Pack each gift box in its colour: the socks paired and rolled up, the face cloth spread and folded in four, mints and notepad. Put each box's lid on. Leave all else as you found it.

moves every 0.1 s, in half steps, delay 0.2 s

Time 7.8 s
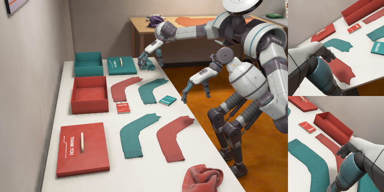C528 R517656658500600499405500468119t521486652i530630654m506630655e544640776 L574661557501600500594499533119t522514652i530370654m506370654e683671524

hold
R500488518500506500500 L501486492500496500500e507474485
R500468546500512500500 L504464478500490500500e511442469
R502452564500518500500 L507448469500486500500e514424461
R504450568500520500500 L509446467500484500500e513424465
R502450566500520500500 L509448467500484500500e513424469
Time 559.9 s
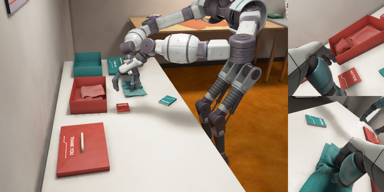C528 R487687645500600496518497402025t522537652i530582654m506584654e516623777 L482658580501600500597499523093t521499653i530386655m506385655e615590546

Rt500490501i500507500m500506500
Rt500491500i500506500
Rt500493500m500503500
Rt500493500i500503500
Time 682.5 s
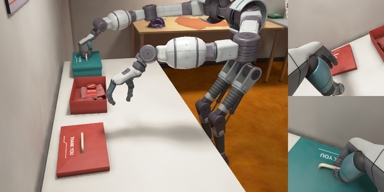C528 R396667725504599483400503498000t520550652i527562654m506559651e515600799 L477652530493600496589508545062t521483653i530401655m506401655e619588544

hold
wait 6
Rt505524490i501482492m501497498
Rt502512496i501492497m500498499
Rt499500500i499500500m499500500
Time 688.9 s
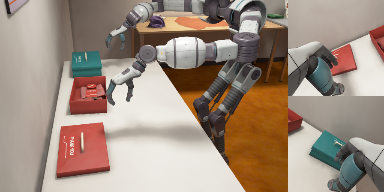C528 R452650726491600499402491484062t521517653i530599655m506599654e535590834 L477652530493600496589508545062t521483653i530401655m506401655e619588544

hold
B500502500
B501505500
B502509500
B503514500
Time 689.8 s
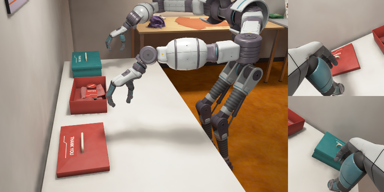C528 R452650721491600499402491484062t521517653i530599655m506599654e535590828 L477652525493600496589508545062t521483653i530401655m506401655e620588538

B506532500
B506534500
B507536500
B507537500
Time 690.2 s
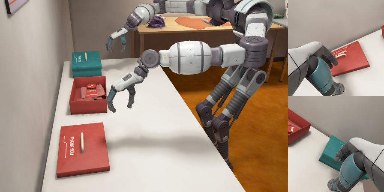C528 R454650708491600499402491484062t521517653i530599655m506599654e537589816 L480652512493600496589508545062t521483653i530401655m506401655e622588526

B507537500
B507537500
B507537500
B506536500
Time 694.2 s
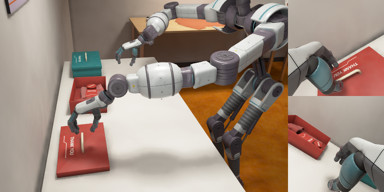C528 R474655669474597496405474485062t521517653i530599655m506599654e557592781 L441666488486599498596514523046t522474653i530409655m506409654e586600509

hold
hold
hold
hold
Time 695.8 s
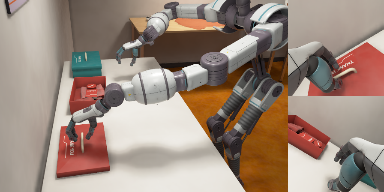C528 R474656669474597496405474485062t521517653i530599655m506599654e558592781 L437678490487599497596514524034t522468653i530415654m506413654e580604518

L500512500t500497500i500503500m500503500
Li500502500m500502500
Lt501491498i500506499m500503499
Lt500499500i500502500m499502500
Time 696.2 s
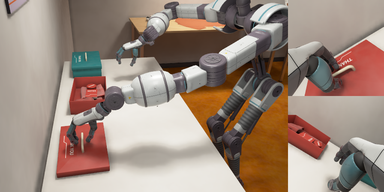C528 R474656669474597496405474485062t521517653i530599655m506599654e558592781 L437681490487599497596514524029t521466653i530418654m506417654e579607519

Lt500498500i500504500m499504500
Lt499500501m500504501
L500502500t500500501i500500501m500501500
Lt500496499i500502499m500501499
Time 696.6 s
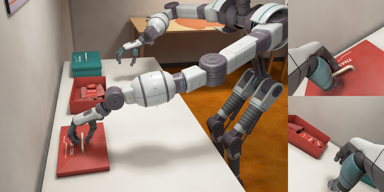C528 R474656669474597496405474485062t521517653i530599655m506599654e558592781 L437681490487599497596514524022t522463653i530422654m505420654e579607520

Lt500499500i500501500m500502500
Lt500498500i500502500m500501500
Lt500495499i500504500m500502500
Lt500499500i500501500m500502500
Lt500497500i500503500m500505500
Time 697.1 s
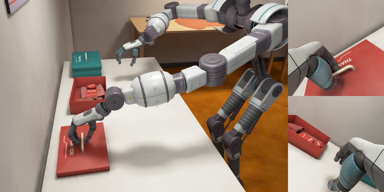C528 R474656669474597496405474485062t521517653i530599655m506599654e558592781 L437682490487599497596514524018t522461653i530424654m506423654e579607520

Lt499500500i500501500m501500500
Lt500493498i500506498m500502499
Lt500499500i500501500m500502500
Lt500499500i500501500m500501500
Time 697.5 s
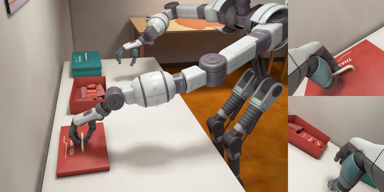C528 R474656669474597496405474485062t521517653i530599655m506599654e558592781 L437682490487599497596514524011t522458653i530427654m506426654e579607520

Lt501494499i500505499m500502500
Lt501487496i500509497m500503498
hold
Lt501487496i500509497m500505499
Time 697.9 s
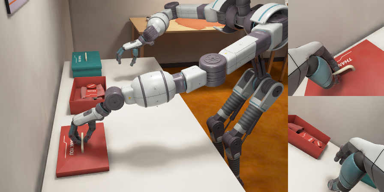C528 R474656669474597496405474485062t521517653i530599655m506599654e558592781 L437682490487599497596514524007t522455652i530429654m506427654e579607520

Lm500505499
hold
Li499509497
hold
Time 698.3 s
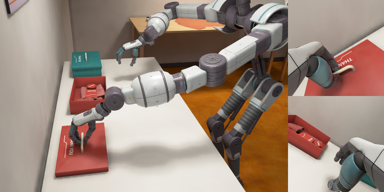C528 R474656669474597496405474485062t521517653i530599655m506599654e558592781 L437682490487599497596514524005t521454652i530430654m506428654e579607520

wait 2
L502494500
L502488500
L502484500
L502482502
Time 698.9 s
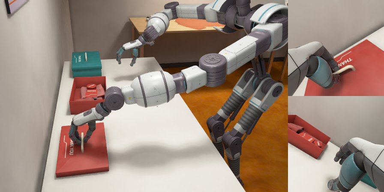C528 R474656669474597496405474485062t521517653i530599655m506599654e558592781 L437681490487599497596514524005t521454652i529430654m506428654e579607519

L505466506
L507450511
L509442513
L511446515e519466468
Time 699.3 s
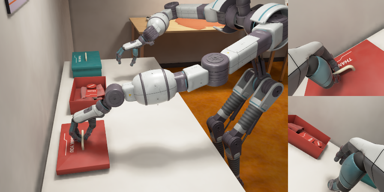C528 R474656669474597496405474485062t521517653i530599655m506599654e558592781 L438677490487599497596514524005t521454652i529430654m506428654e581604516

L508452521
L505458528
L503464532500502500500
L503464532
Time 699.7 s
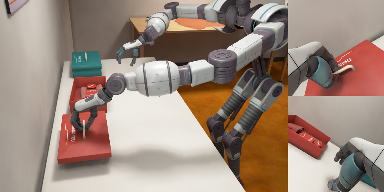C528 R474656669474597496405474485062t521517653i530599655m506599654e558592781 L440665494486599496596514524005t521454652i529430654m506428654e585598509

L503464534502502500500
L503464536502502500500
L498470548
L496480563500502498500e490484505
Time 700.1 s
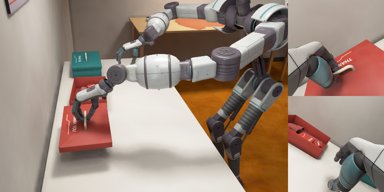C528 R474656669474597496405474485062t521517653i530599655m506599654e558592781 L440657501486599497596514523005t521454652i529430654m506428654e587594506

L492486571500504498500e487484509
L492486569e487488511
L492490565500502500500e487494513
R500500500 L493496559e485498515
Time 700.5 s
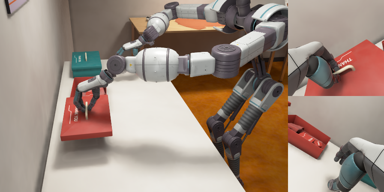C528 R474656669474597496405474485062t521517653i530599655m506599654e558592781 L440652513486599497597514521005t521454652i529430654m506428654e586591507

L493502557502502500500e485500515
L491500555
L493502557500502500500
L491498557
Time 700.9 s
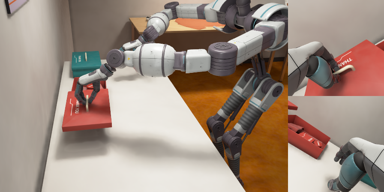C528 R474656670474597496405474485062t521517653i530599655m506599654e558592781 L438651526486599497597514520005t521454652i529430654m506428654e584590510

L491496553500502500500
L493500555
L493500557500502500500e482496520
L493500551e484492518
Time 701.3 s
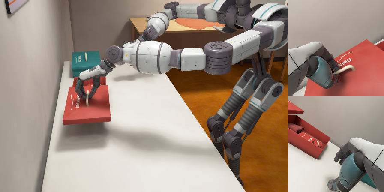C528 R474656670474597496405474485062t521517653i530599655m506599654e558592781 L436651538486599497597514519005t521454652i529430654m506428654e580591514

L495498533
hold
hold
hold
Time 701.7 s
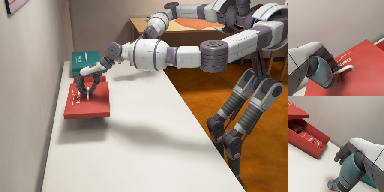C528 R474656670474597496405474485062t521517653i530599655m506599654e558592781 L435651549486599497597514518005t521454652i529430654m506428654e577590517

hold
hold
L491500537
L485502572
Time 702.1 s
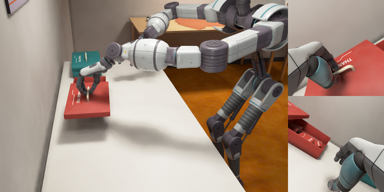C528 R474656669474597496405474485062t521517653i530599655m506599654e558592781 L435651549486599497597514518005t521454652i529430654m506428654e577590517

L482504590
L482504588e470498547
L482502586e467494551
L482500584e469498553
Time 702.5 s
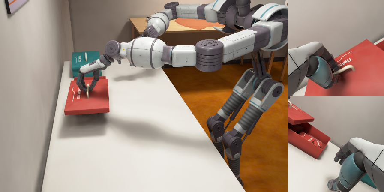C528 R474656669474597496405474485062t521517653i530599655m506599654e558592781 L432652561486599498597514518005t521454652i529430654m506428654e573591524

L484504584e469504555
L482504586e471502557
L482504586e471502561
L483504582e473502561
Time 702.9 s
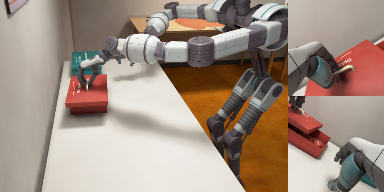C528 R474656669474597496405474485062t521517653i530599655m506599654e558592781 L428653579486599498597514518005t521454652i529430654m506428654e566591535

L488506565
L494510547
L495512537
L495512537
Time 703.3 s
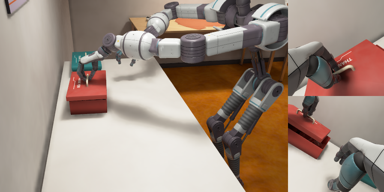C528 R474656670474597496405474485062t521517653i530599655m506599654e558592781 L425654596486599497597514518005t521454652i529430654m506428654e560592548

L496512526
L497510514
L499510506
L500510504
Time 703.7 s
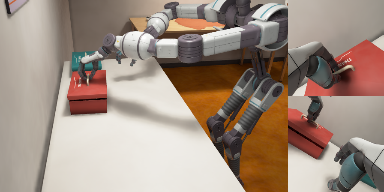C528 R474656669474597496405474485062t521517653i530599655m506599654e558592781 L424657604486599497597514518005t521454652i529430654m506428654e558594553

L500508502
hold
hold
hold
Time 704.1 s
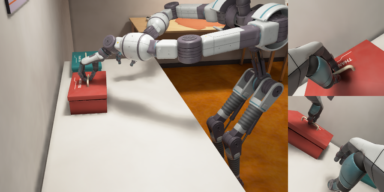C528 R474656669474597496405474485062t521517653i530599655m506599654e558592781 L423659604486599497597514518005t521454652i529430654m506428654e558595555

L502500500
L504502498
L506502495498500502500
L504502496
L502502498500502500500
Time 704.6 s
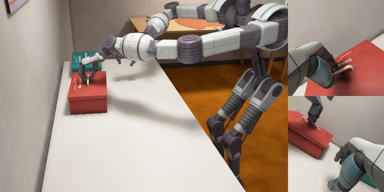C528 R474656670474597496405474485062t521517653i530599655m506599654e558592781 L424659604486599497597514518005t521454652i529430654m506428654e558595554

hold
L500500500500500500500
hold
hold
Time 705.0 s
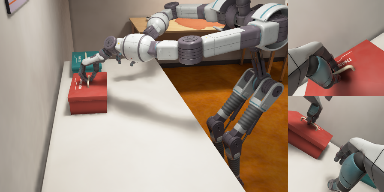C528 R474656670474597496405474485062t521517653i530599655m506599654e558592781 L424660604485599497597515517005t521454652i529430654m506428654e558596553

hold
hold
L500500498500498500500
hold
L500502500
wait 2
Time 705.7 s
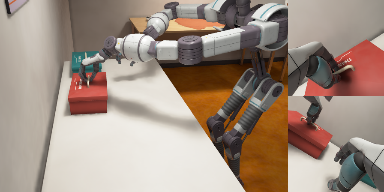C528 R474656670474597496405474485062t521517653i530599655m506599654e558592781 L424660604485599497597515519005t521454652i529430654m506428654e558596553

hold
L502498500
L502500500
L502502500
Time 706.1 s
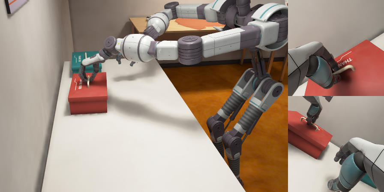C528 R474656670474597496405474485062t521517653i530599655m506599654e558592781 L424660604485599497597515519005t521454652i529430654m506428654e558596553

L500504500e500496498
L500504500e500496498
Le500498500
L500502500
